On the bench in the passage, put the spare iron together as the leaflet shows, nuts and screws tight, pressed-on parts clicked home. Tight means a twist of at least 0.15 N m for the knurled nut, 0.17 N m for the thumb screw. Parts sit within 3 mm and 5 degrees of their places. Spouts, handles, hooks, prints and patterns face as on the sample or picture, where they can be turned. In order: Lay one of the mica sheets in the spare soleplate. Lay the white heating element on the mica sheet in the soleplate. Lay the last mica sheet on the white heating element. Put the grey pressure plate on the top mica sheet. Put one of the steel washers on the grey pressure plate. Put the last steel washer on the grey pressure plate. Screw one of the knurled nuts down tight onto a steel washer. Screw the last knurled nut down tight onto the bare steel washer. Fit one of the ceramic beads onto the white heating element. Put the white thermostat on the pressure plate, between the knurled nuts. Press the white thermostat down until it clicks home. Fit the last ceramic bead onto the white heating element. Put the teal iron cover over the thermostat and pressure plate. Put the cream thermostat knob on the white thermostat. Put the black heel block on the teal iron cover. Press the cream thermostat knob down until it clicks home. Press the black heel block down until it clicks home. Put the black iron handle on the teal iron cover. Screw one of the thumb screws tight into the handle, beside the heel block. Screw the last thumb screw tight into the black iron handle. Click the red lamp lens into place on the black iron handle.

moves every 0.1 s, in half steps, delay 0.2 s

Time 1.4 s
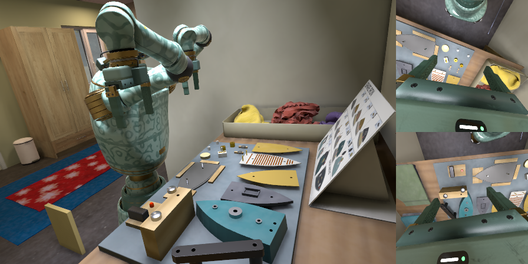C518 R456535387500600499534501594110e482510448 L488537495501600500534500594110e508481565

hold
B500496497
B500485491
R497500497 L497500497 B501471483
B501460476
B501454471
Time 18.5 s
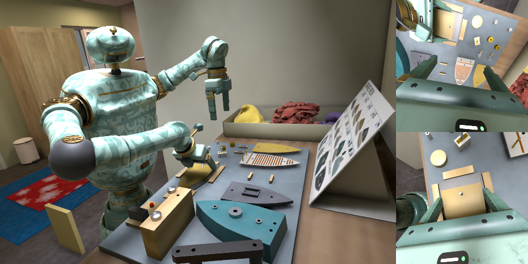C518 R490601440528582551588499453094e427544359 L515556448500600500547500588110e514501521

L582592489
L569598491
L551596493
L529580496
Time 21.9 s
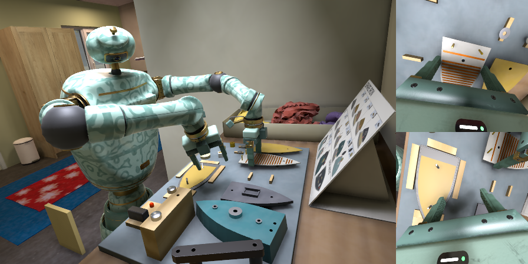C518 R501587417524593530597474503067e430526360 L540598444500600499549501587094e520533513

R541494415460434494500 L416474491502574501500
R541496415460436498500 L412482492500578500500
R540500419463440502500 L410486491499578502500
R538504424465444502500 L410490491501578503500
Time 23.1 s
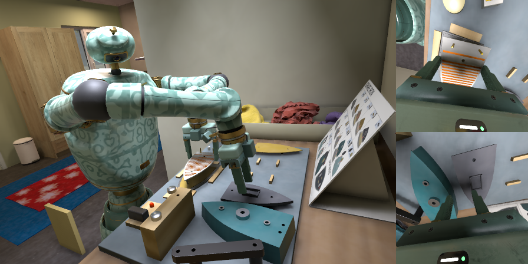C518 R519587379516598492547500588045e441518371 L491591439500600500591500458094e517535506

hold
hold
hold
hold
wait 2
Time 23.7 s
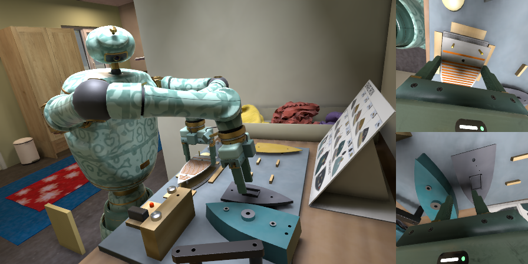C518 R519587379516598491547500588045e441518371 L489593439500600500588500453094e517537506

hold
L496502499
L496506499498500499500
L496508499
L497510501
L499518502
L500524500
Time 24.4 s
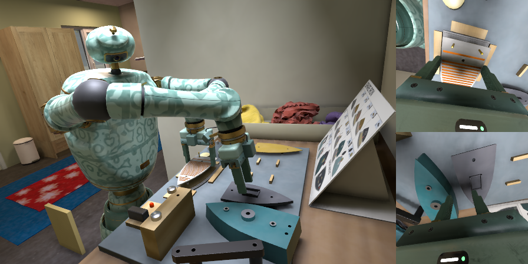C518 R519587379516598491547500588045e441518371 L489595438501600499588499453094e517538505

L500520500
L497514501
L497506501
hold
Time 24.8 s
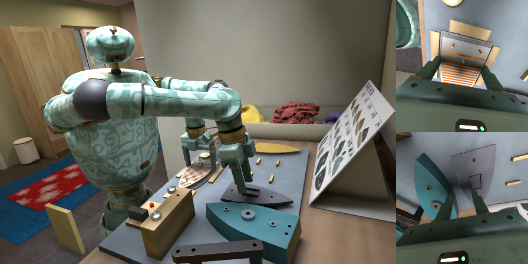C518 R519587379516598492547500588045e441518371 L489599438501600499588499453094e517542505

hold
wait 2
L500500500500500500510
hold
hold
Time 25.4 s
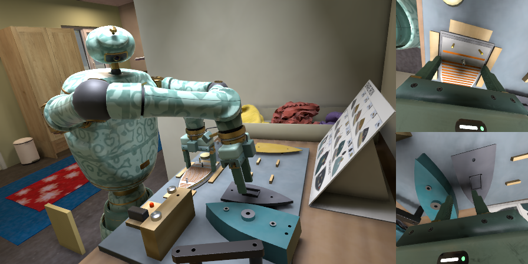C518 R519587379516598491547500588045e441518371 L489600438501600499588499453094e516542506

hold
R506500513 L501484503500498500500
R516502533 L505460504500496500500
R522508544501500498500 L529446515500480500500
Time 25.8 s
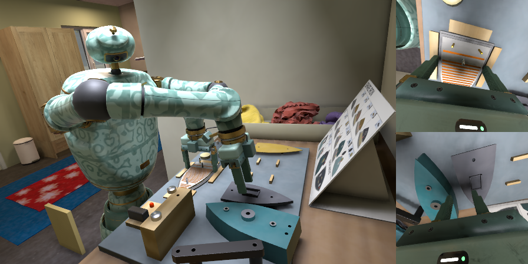C518 R520587380516598491547500588045e441518371 L489600438500600499588499453104e516542505

R520518539 L564446534500454500500
R514518526 L592456546500436500503
L606470553500426500500
L610484554500422500500e512484572
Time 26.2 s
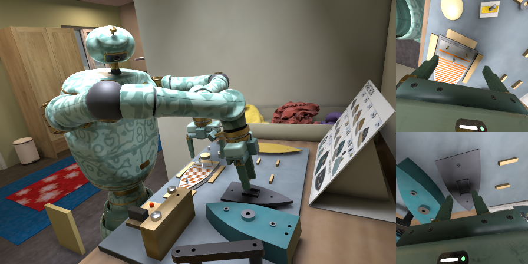C518 R524590388516598492547500588045e446520375 L499589443501600499597499476104e519534511

L612494555500420500500
L614502556500420500500
L613506558500422500500
L608510556500424500500
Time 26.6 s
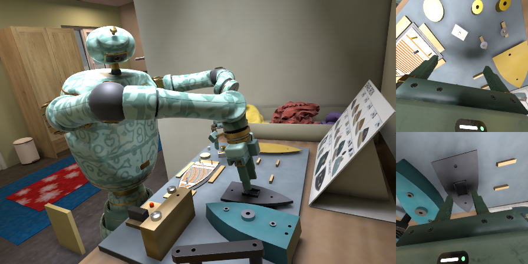C518 R524591388517598492547499588045e447520376 L523587455500600499594500534107e522529527

L603516552502426501500
L587520542501440498500
L559524530501458498500
L530518517501478498500
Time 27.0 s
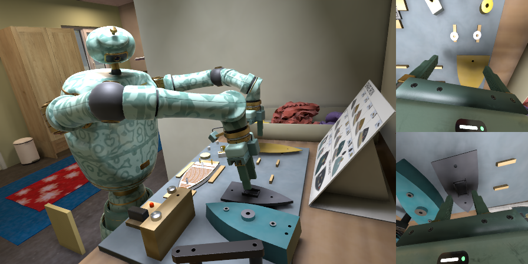C518 R524591388517598492547499588045e447520376 L547589467499600499560501580107e522529535

L511508506501492498500
hold
hold
R499500502
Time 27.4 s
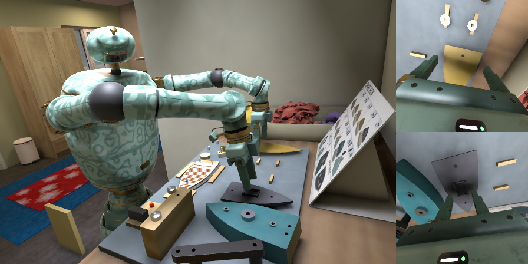C518 R524591388516598492547499588045e447520376 L553593470500600499547501588107e522531535

hold
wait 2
L498516499
L499534497
L500536500
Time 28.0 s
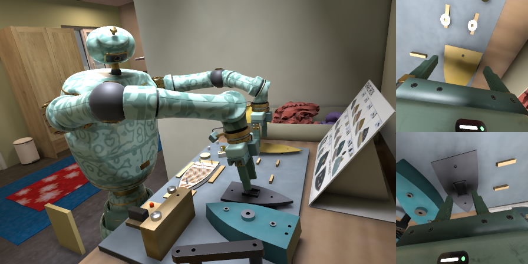C518 R524591388516598492547499588045e447521376 L553593470500600499548501588107e522531535

L500528500
L497514501
L497504501500500500484
L500498500
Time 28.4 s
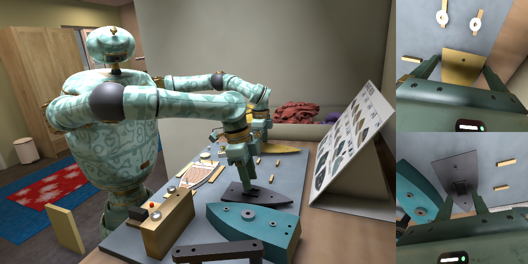C518 R524591388516598492547499588045e447521376 L553600469500600499548501588107e522535535

hold
hold
L496494499500502500496
L489476496500508500500
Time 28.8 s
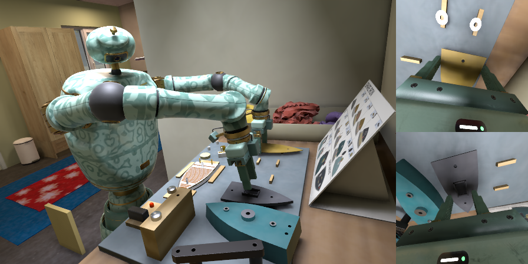C518 R524591388516598492547499588045e447521376 L553600469500600499548501588094e522535534

L474460489500518500500
L442456473500540500500
L411462457500560500500
L395474449500572500500
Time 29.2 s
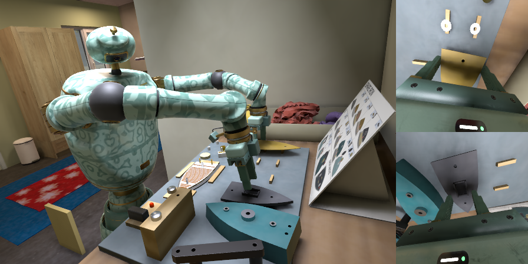C518 R524591388516598492547500588045e447521376 L549595467500600499557501582094e522533535

L389482447499576502500
L387486447499578502500
L387490447500578500500
L388496445500576500500
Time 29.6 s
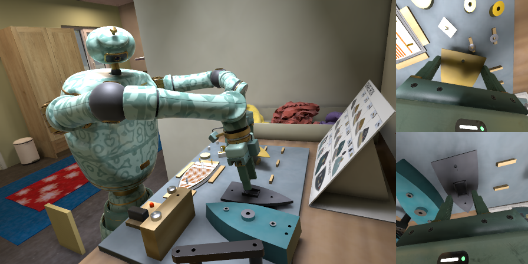C518 R524591388516598492547499588045e447521376 L529590458500600499588500547094e522531530

L388500445500576500500
L393504449499574502500
L402510454499568502500
L431518469500548500500
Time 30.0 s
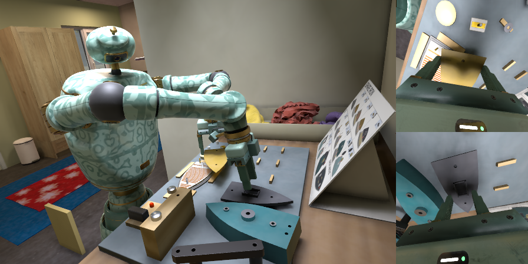C518 R524591388516598492547500588045e447521376 L502589444501600500598499482094e520532517

L462524482500526500500
L483516494
hold
L500498500498500499500
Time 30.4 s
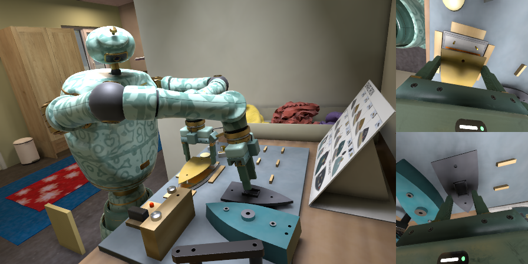C518 R524591388516598492547499588045e447521376 L489594438500600500588500453094e517536505

L500498500
hold
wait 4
R500516500 L499502502
R500532500 L501504503502502501500
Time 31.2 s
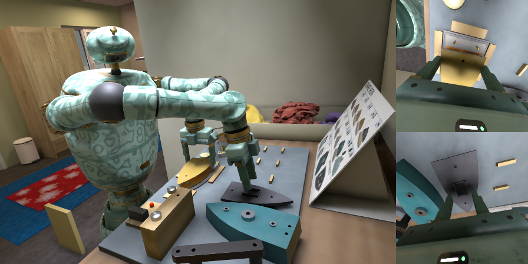C518 R524591388516598492547499588045e447521376 L489594438500600499588499453094e517537505

R500534500 L501508503
R498526499 L499510502
R497514501500500500500 L497516501
R499504502500500500477 L498520499
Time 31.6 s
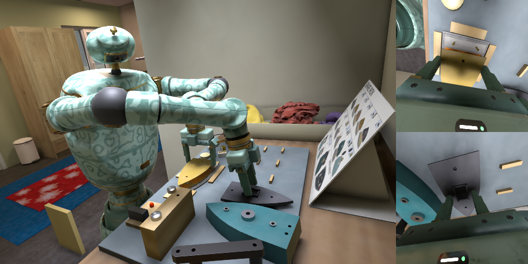C518 R525596388516598492547500588045e448524376 L489595439500600500588500452094e517538505

L498518499
L498512499
hold
L499500502
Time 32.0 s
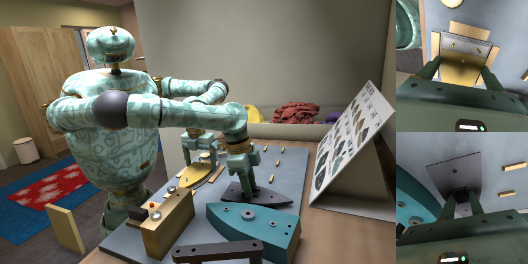C518 R524598388516598492547499588032e448525376 L489599438500600500588500452094e517541505

hold
R498496499
R498482499
R500466500
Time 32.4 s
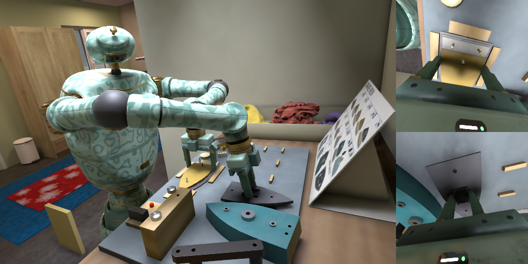C518 R524598388516598492547500588032e448525376 L489600439500600500588500452094e517541505

R499458502
R499460502
R499474502
hold
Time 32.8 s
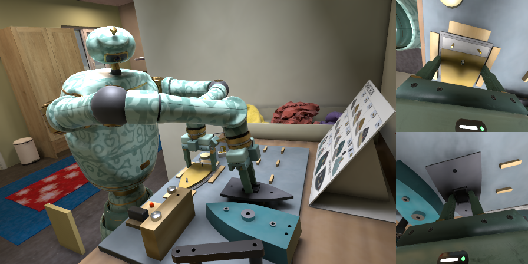C518 R524593388516598492547500588032e447522376 L489600438500600500588500452094e517541505

R497494501
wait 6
L497500501
hold
hold
L497500501500500500510
hold
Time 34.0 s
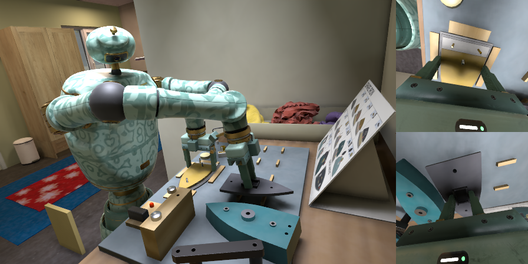C518 R524591388516598492547500588032e447520376 L489600439500600500588500452094e517541505

hold
hold
L499486502500502500500
L503462503500504500500
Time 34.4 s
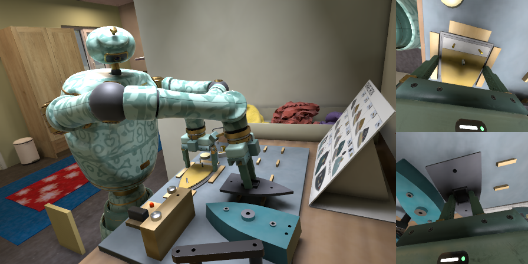C518 R524591388516598492547499588032e447520376 L489600439500600500588500452104e517541505

L518446515500522500500
L542446532500548500500e514488543
R493488508500506500500 L560458545500566500460
R481476519500520500500 L567476550500576500460
